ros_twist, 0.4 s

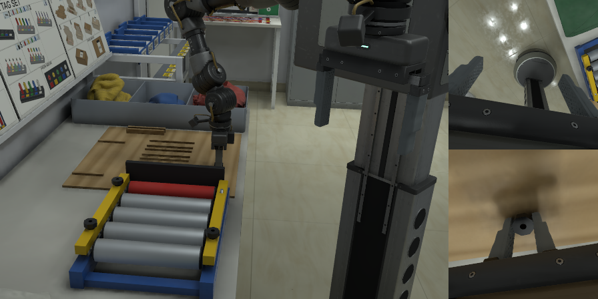R 105 -459 22, 0 0 -100, -70 -71 0, 27. L 564 287 473, 0 0 -100, 0 -100 0, 110. Base. Camera 1097 598 691, -64 -66 -39, -73 68 3

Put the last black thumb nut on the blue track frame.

right_twist: {linear: {x: 0.025, y: 0.012, z: 0.143}, angular: {x: 0.00, y: 0.00, z: 0.00}}
right_gripper: {position: 0.000}
left_twist: {linear: {x: 0.000, y: 0.000, z: 0.000}, angular: {x: 0.00, y: 0.00, z: 0.00}}
left_gripper: {position: 0.110}
cmd_vel: {linear: {x: 0.000, y: 0.000}, angular: {z: 0.000}}
